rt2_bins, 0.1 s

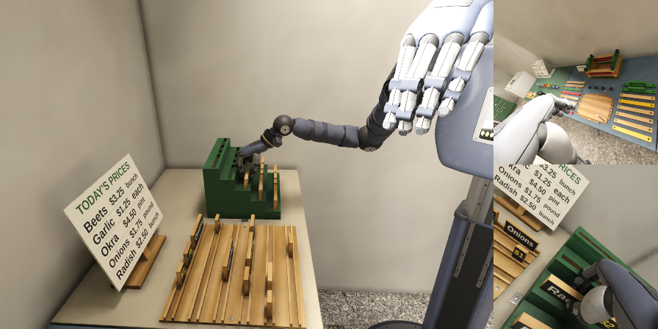R 222 -674 143, 9 -9 -99, 66 -74 13, 7, tips 14 36 124, 24 58 125, 6 58 126, -10 43 56, -22 42 51. L 505 -68 535, 0 0 -100, -100 0 0, 96, tips 15 12 123, 21 -106 124, 4 -106 125, -13 -107 122, -28 -104 102. Base. Camera 900 52 633, -62 -67 -41, -72 69 -3

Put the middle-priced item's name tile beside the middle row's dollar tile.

0 128 128 129 128 128 128 255 127 120 131 128 132 129 128 133 130 128 128 128 128 128 128 128 128 128 128 128 128 0 128 128 128 128 128 128 128 128 128 128 128 128 128 128 128 128 128 128
